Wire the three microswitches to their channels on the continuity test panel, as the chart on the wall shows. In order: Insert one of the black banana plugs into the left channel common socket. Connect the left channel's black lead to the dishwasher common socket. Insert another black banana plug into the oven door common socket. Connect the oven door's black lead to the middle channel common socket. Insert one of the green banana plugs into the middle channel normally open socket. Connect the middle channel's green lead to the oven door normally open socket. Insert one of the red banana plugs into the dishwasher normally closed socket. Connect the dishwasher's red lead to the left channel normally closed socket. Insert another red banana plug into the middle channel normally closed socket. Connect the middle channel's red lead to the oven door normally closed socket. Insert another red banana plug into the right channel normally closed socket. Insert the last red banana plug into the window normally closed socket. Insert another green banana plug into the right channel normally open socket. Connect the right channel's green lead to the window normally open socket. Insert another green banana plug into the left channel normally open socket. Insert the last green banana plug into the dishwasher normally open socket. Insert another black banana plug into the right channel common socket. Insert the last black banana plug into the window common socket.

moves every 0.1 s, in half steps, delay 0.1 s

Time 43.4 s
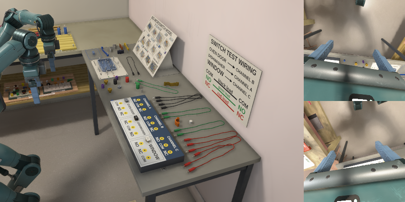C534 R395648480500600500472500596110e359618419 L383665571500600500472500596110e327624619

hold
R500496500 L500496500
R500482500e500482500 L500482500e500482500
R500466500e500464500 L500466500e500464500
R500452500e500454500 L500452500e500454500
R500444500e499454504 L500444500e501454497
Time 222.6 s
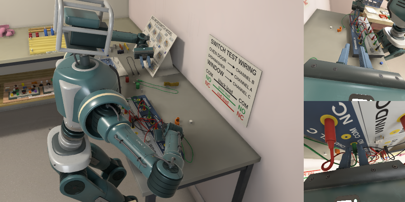C534 R516713499487570570402500482027e512656388 L497685609517536408402500482027e419649633

hold
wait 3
R502488493
R505464477
R509434471499508509500
R513412476494520525500
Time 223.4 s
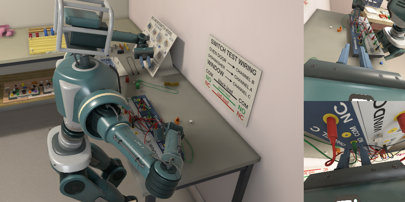C534 R517710497487570570402500482027e509655386 L497685609517536408402500482027e419649633

R519408493488534545500
R524422513484548563500
R525444529482558574500e546480534 Le499500498
R529464541476560576500
R531484544472562576500
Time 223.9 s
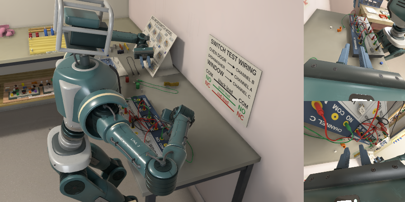C534 R522690496480571568410459516027e511650387 L497685609517536408402500482027e419649633

R529500547470562577500
R529514545469564575500e550490557
R527524541467564573500e546490558
R526532537462564571500e541492555
R524540532459562570500e536492553
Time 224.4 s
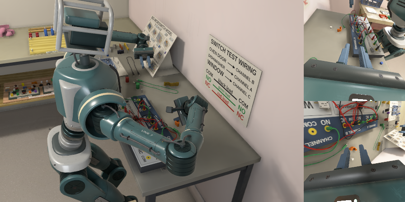C534 R530690509466571562484430570027e527646404 L497685609517536408402500482027e419648633

R523546530457562569500
R523550528456562567500
R521558524453562564500
R523570522451560560500e528508560
R521570518461548546500e521510554
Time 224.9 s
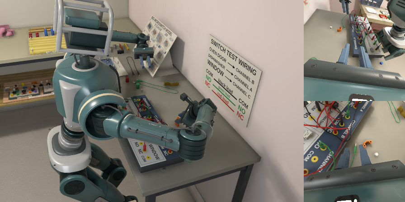C534 R536704516455571555558476578027e535647419 L497685609517536408402500482027e419649633

R515564514476530528500 Le500502500
R510544509490514512500
R504516505
R502508499
hold
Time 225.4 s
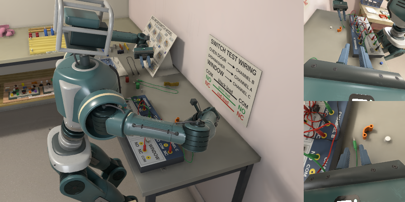C534 R538715519452570553574501567027e537649425 L497685609517536408402500482027e419649633

hold
R492510507
R486522515
R480532522500498500500
R482532521
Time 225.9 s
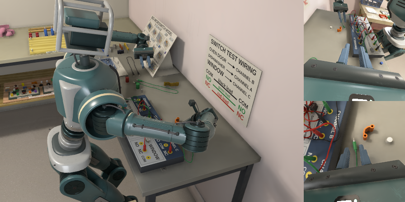C534 R537718521452570553574500567027e538650427 L497685609517536408402500482027e419649633

R485530516
R490526508
R495520504
R499512503
R500506500
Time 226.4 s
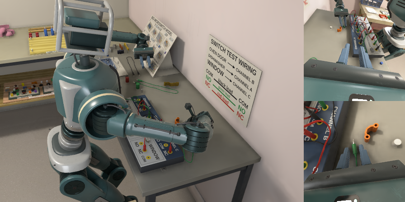C534 R534725524452570552574500567027e539655430 L497685609517536408402500482027e419649633

hold
hold
R500502500500500500473
hold
hold
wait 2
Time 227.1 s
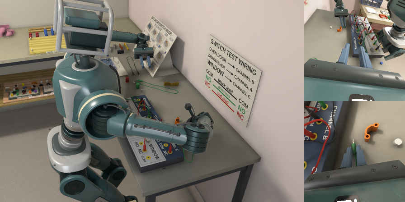C534 R534725524452570552574500567011e539655430 L497685609517536408402500482027e419649633

hold
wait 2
R502472499
R503440497501498497500
R504404492511490490500
R505388483523480481500
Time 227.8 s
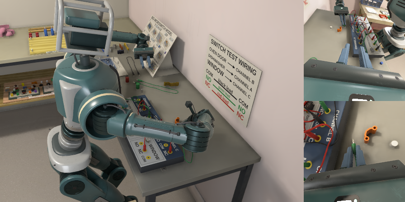C534 R534719523452571552573499568010e538652429 L497685609517536408402500482027e419649633

R501390474538466469500e478474438
R495404463547456458500e471486432
R486422454550448450500e465498425
R476438449551442446500e461508427
R467452448551438446500e463514437
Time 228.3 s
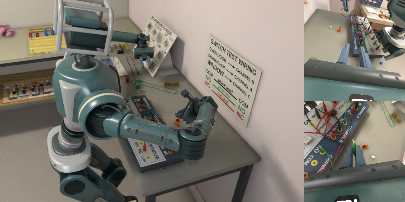C534 R533692514456566561537451579010e530647409 L497685609517536408402500482027e419650633

R460466446548434445500e463516443
R456478448546430445500e466512453
R455484452544428446500
R455488457543424447500
R455492459543422448500
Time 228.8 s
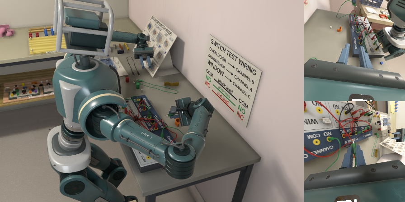C534 R522685501450562560461422549010e522650397 L497685609517536408402500482027e419650633

R455496463543420453500
R454498466543418455500
R453498468543414459500e503506503
R452500473543414461500e510500509
R448504480545414465500
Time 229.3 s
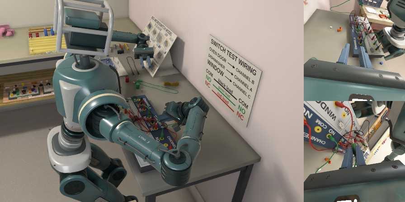C534 R512684492439565546423439483010e521653396 L497685609517536408402500482027e419649633

R444510486544414469500
R447522494546412473500
R449542501546414475500
R460564506544420480500
R468580505540432486500e520536538
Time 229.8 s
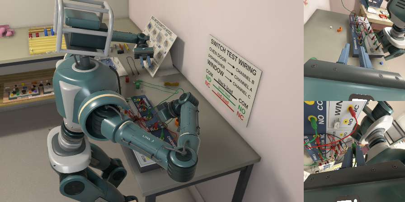C534 R497691489431570519460485410010e528659406 L497685609517536408402500482027e419650633

R477578502525458493500
R487564498511484496500
R493538498
hold
hold
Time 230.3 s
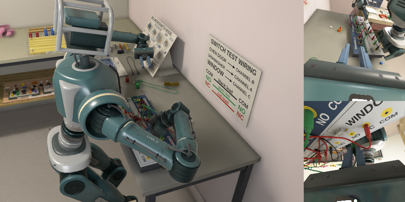C534 R493706490430570512484501401010e528664408 L497685609517536408402500482027e419649633

hold
hold
R503506501
R504512501
R503516501
R502514499
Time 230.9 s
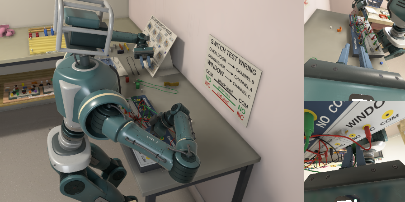C534 R493707490430571512484500401010e528665408 L497685609517536408402500482027e419649633

R500512500
R500510500
R500510500
R500510500
hold
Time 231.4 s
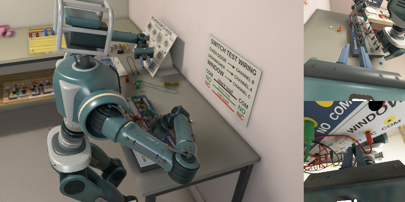C534 R493710490430570512484501401010e528666408 L497685609517536408402500482027e419649633

hold
hold
R502510499
R501518497
R501522497
R501520497
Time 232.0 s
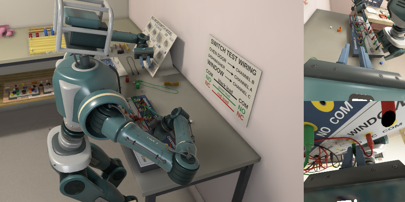C534 R493712490430570512484501401010e528667408 L497685609517536408402500482027e419649633

R500520500
R500518500
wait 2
R501512497
R502506499
R502502499
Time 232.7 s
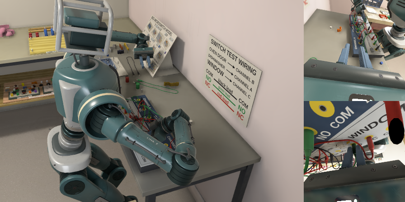C534 R493713490429570512484501401010e528668408 L497685609517536408402500482027e419649633

R502498499
hold
hold
R502498499500500500517 L496508514504520501500
L490518527511544500500
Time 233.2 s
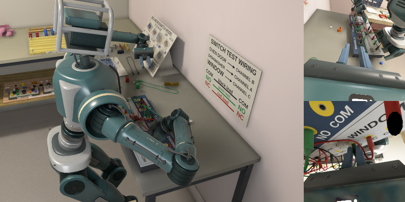C534 R493713490430570512483501401010e528668408 L497685609517536408402500482027e419649633

L489528534523566498500
R504496499 L487532534536578494500e612482486
R515476495 L487530530552578486500e577466485
R533450490 L488528526563572475500
R553422483 L487528524568566463500
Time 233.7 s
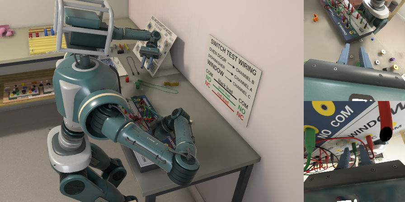C534 R496710489430570512484501401027e528665408 L494692617468563429409501541027e441644631

R566408476496504501500e499454485 L492528524564566454500
R568418469481526507500e492452477 L494528524552572450500
R561440468463550515500 L494530525537578455500
R551464469450570522500 L492534526515586478500
R544474474444576526500 L494536525500590506500e528500496
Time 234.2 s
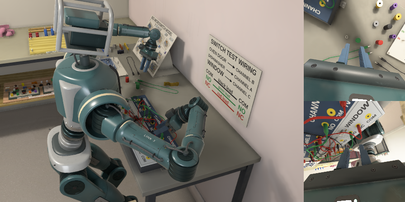C534 R510692483429569516467487407027e526657403 L492698622473595483447500585027e432641632

R539482473441580532500 L494536524493586539500e582496486
R536486476442578533500 L495532521496576559500e614502474
R534488477441578536500 L496536518504574564500e615508465
R532488478442576540500 L496542518511572555500
R531490478441576544500 L496546518510552533500
